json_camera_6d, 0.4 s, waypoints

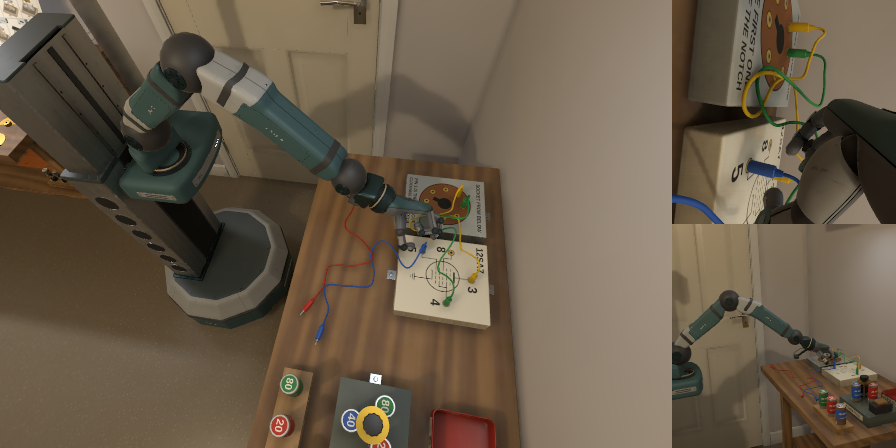R 200 48 765, 35 92 19, 92 -37 10, 25, tips 16 19 108, 16 74 108, 7 44 67. Base. Camera 1556, -5 -52 -85
{"arm": {"position": [0.200, 0.048, 0.765], "rotation": [-0.160, -0.137, 0.977, 0.924, -0.370, 0.100], "gripper": 0.025, "thumb": [0.016, 0.019, 0.108], "index": [0.016, 0.074, 0.108], "middle": [0.007, 0.044, 0.067]}, "base": [0.000, 0.000, 0.000]}

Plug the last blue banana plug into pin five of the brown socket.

{"arm": {"position": [0.145, 0.047, 0.709], "rotation": [-0.070, -0.309, 0.949, 0.968, -0.249, -0.010], "gripper": 0.052, "thumb": [0.017, 0.001, 0.124], "index": [0.015, 0.093, 0.126], "middle": [0.007, 0.044, 0.074]}, "base": [0.000, 0.000, 0.000]}
